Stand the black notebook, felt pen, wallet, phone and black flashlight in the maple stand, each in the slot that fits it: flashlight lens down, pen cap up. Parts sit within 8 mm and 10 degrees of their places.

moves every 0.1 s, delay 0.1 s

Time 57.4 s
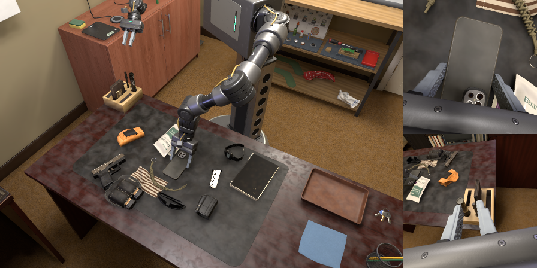C548 R398714595479557421403500526024e421662711 L469780459480592466415500552079e525675462

L501502499500500500490
hold
hold
L500502500
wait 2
L500491500
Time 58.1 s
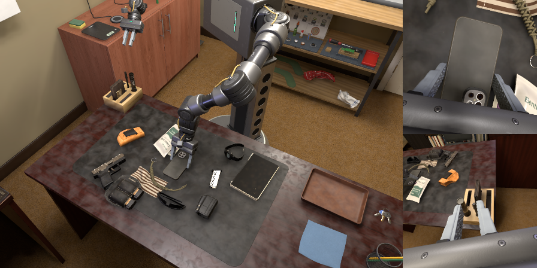C548 R398714595479557421403500526024e421662711 L469780459480592466415500552079e525675462

L500479500e501483497
L499466499e503474495
L500460500
L500464500
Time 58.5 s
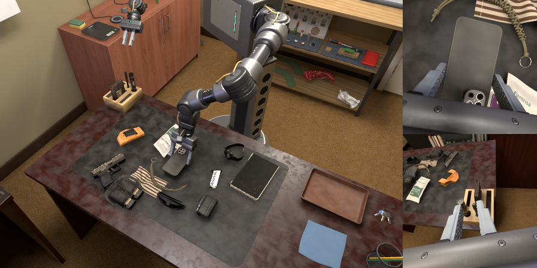C548 R398714595479557421403500526024e421662711 L469771459480592467415500552079e526669461

L500473500
L500487500
L500495500
hold
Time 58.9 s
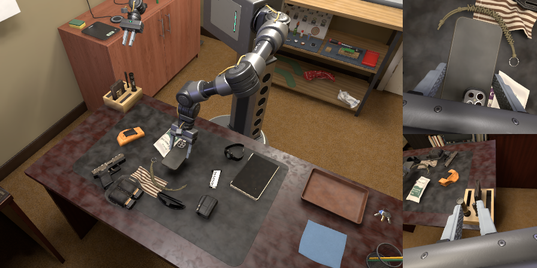C548 R398714595479557421403500526024e421662711 L469762459480592467414500552079e528662460

L500499500500500500500
L500499500
hold
L500497500
L499487501
L498474503501499501500
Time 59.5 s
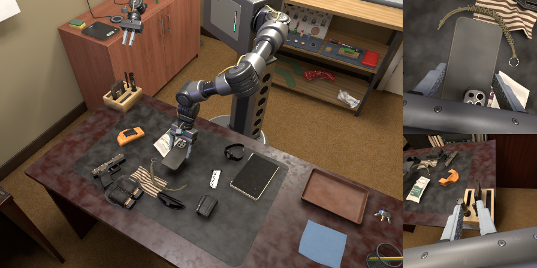C548 R398714595479557421403500526024e421662711 L469762459480592467414500552079e528662460

L493462510504496502500
L488458517508494502500e499473502
L482467526512491503500e493479505
L478481531515489503500
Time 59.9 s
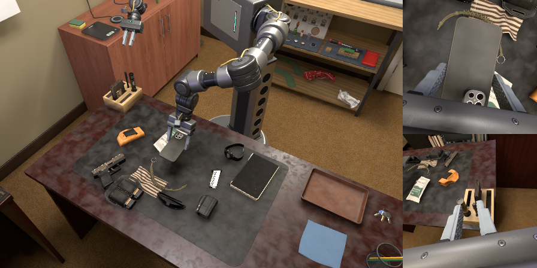C548 R398714595479557421403500526024e421662711 L466749462479594471412495548079e528654460

L475492533516489504500
L475495532516489505500
L476497533515489505500
L475496533515488504500
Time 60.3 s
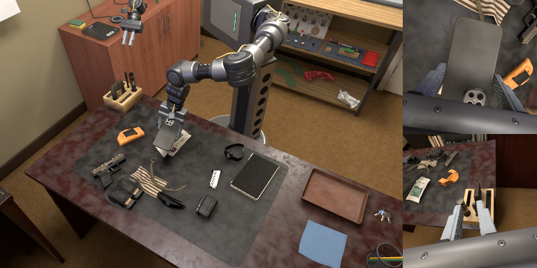C548 R397714595479557421403500526024e421662711 L457744476478597489407482531079e524653462

L475496534516489504500
L475496533516489505500
L475496533516488505500e492509505
L475495532516488505500
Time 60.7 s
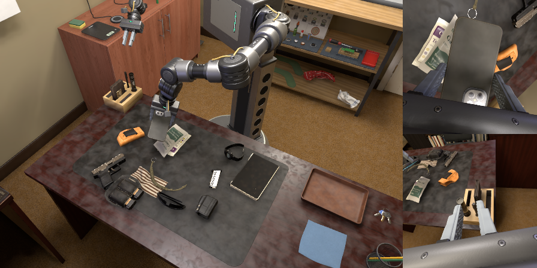C548 R397714595479557421403500526024e421662711 L446742489473596507405472510079e520657464

L475495532515489505500
L475495533515489505500
L474495532516489505500
L474495531516488504500
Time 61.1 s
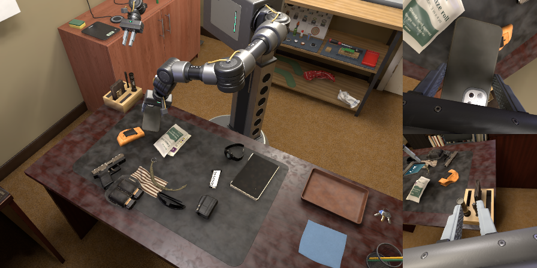C548 R398714595479557421403500526024e421662711 L436741503464591522407466487079e517662466

L475495532516489504500
L475494532515489505500
L475494532515488505500
L474494532516488505500e492520509
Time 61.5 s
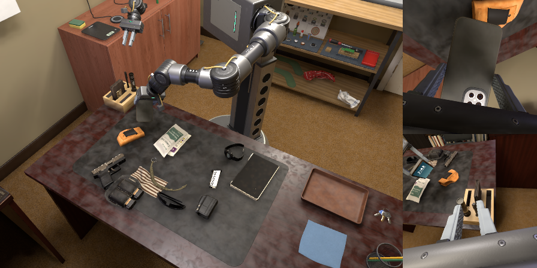C548 R398714595479557421403500526024e421662711 L425739516455582535413467464079e513671469

L474494531516488505500
L474494530516489505500
L475494530516489505500
L475493530516488505500
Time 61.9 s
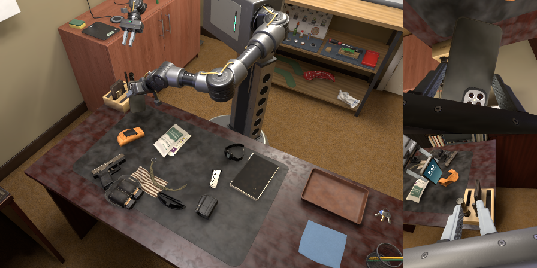C548 R398714595479557421403500526024e421662711 L415737529443570544422473443079e510680474

L474494530515488505500
L474494530515488505500
L475494530516489505500e491525520
L475495529516489505500e491524522
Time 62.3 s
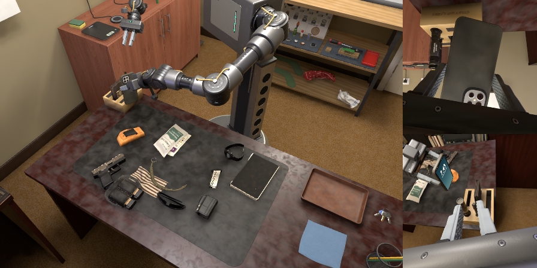C548 R398714595479557421403500526024e421662711 L404735542432556547435483426079e507691481

L476503528514489504500
L480514525513490504500
L488521516508494503500
L495522507504497502500
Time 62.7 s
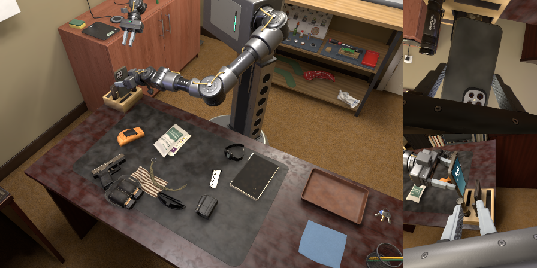C548 R398714595479557421403500526024e421662711 L394736553422542547447497415079e504702491

L499513501
hold
L501500500
hold
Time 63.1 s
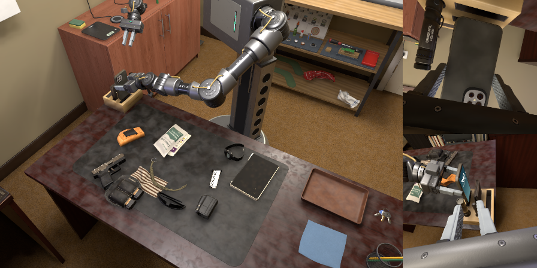C548 R398714595479557421403500526024e421662711 L393742555420539546450499414079e504707495

hold
hold
L501505500
L501510500500499500500
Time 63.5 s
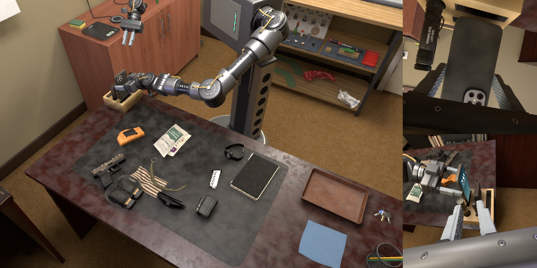C548 R398714595479557421403500526024e421662711 L393743555420539546450499414079e504707495

L501514500
L500514500
L500517500
L501520500
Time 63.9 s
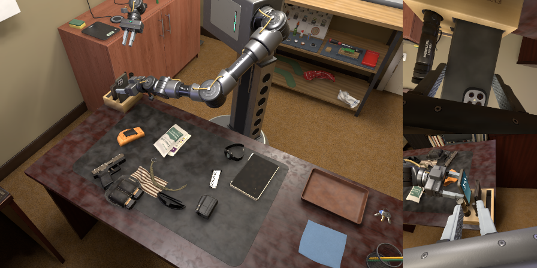C548 R398714595479557421403500526024e421662711 L393749555420539545450499413079e505710497

L501518500
L501513501
L500507500
hold
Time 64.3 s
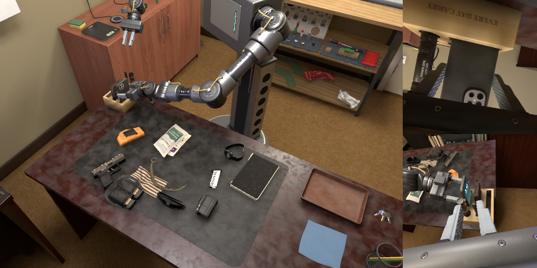C548 R398714595479557421403500526024e421662711 L393756555420539545450499413079e505713500

hold
hold
L500499500500500501511
hold
hold
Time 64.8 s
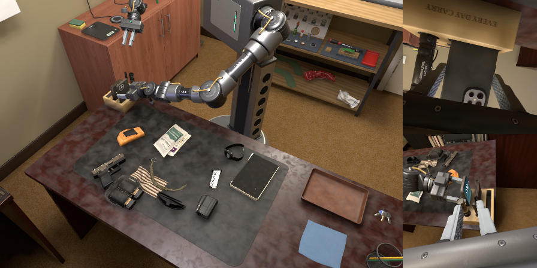C548 R398714595479557421403500526024e421662711 L393756555420539545450499413087e505713500

hold
L505497497
L513490493e509495482
L521482488
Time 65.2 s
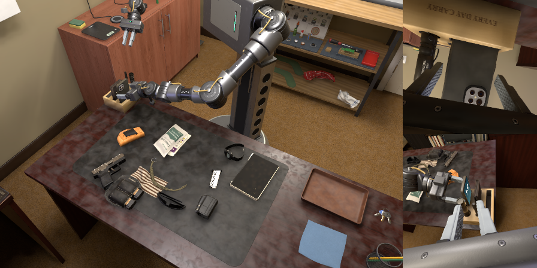C548 R397714595479557421403500526024e421662711 L394755555420539545451499413090e506713500

L528475484
L528475485
L523479488
L514488493
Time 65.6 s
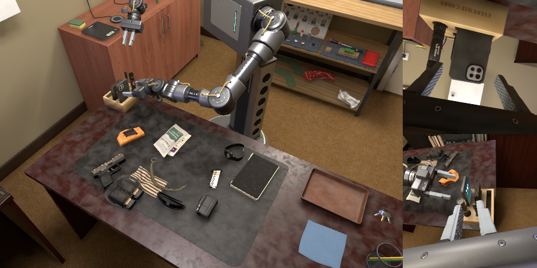C548 R398714595479557421403500526024e421662711 L405745549420539545451499413090e514711487

hold
L501499500
hold
hold
B500500503
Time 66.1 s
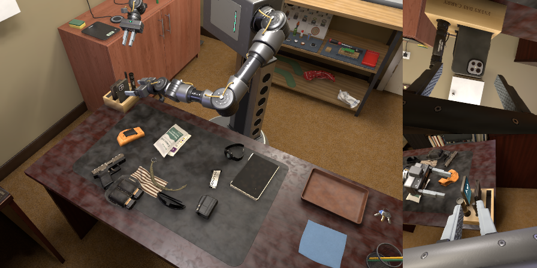C548 R398714595479557421403500526024e421662711 L407743548420539545450499413090e517709484

B500500513
B500500528
R500500498 L500500498 B500500544
R501500497 L501500497 B500500557
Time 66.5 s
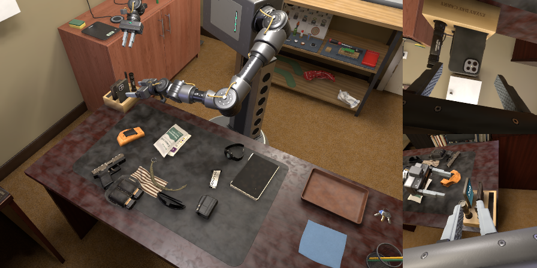C548 R398714590482557420403500522024e417662707 L409743543418539542454499411090e521709483

R501500497 B500500566
B500500572
L501499500 B500500576
R501499500 B500500576
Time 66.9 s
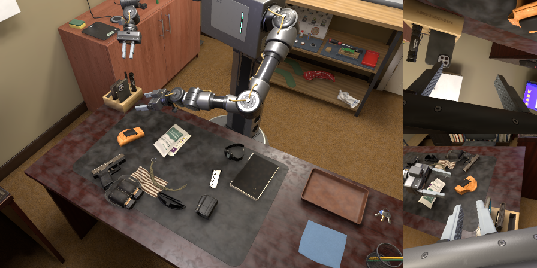C548 R404714563496557418400500504024e402662681 L424743518412539527470499404090e545709480

L501500499 B500500572
B500500565
R500500501 B500500557
B500500543
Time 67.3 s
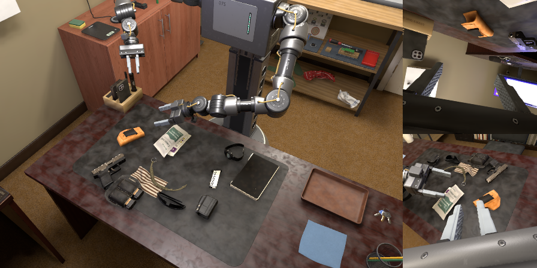C548 R417714533514557419401500483024e389662649 L446743494408539508491499400090e572709482

R499500502 L499499502 B500500530
B500500514
R498500502 L498500502
hold
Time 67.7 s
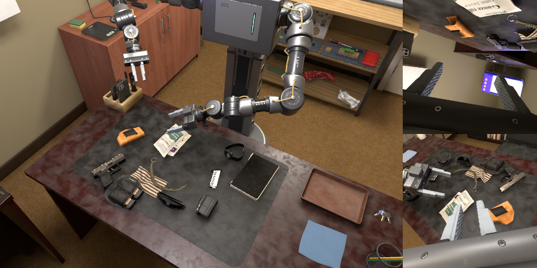C548 R425714522521557421403500474024e386662634 L457743485408539499501499400090e584709485

hold
hold
hold
L510501491501497497500
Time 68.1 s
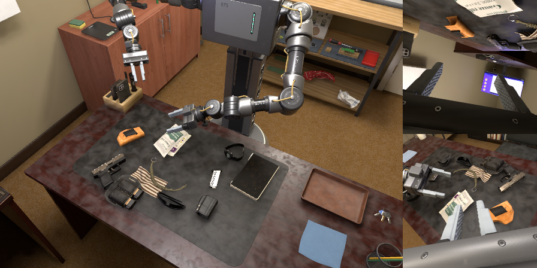C548 R424714522521557421403500474024e386662635 L456743486408539499501499400090e583710485

L520503482503493494496
L531504471505489492500
L538506465506487490493
L543507460507486488500e524482489
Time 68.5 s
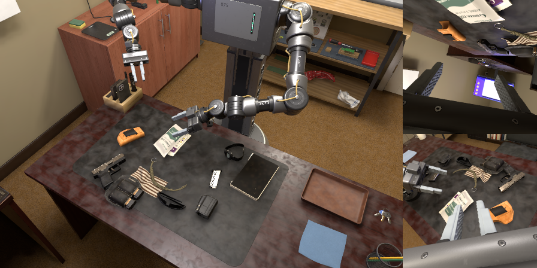C548 R424714522521557421403500474024e386662635 L463744479411545493509502400086e588708484

L543507460507486488500e521479488
L544507460507485487500
L544507461507485487495
L545506460507485487500
